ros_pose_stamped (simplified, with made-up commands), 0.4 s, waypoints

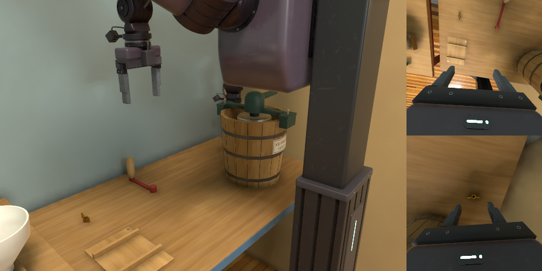R 485 -417 94, 0 0 -100, 23 -97 0, 62. L 334 177 391, 0 1 -100, 8 -100 -1, 92. Base. Camera -333 680 573, 63 -69 -34, -74 -67 -2
right_pose: {position: {x: 0.4852, y: -0.4172, z: 0.0941}, orientation: {x: -0.993, y: -0.116, z: -0.001, w: 0.000}}
right_gripper: {position: 0.0624}
left_pose: {position: {x: 0.3343, y: 0.1774, z: 0.3914}, orientation: {x: -0.999, y: -0.038, z: 0.002, w: 0.004}}
left_gripper: {position: 0.0919}
base: {forward: 0.0000, left: 0.0000, turn_left: 0.000}

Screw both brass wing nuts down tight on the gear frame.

right_pose: {position: {x: 0.4856, y: -0.4154, z: 0.0200}, orientation: {x: -0.995, y: -0.099, z: 0.001, w: 0.001}}
left_pose: {position: {x: 0.3342, y: 0.1777, z: 0.3914}, orientation: {x: -0.999, y: -0.038, z: 0.002, w: 0.003}}
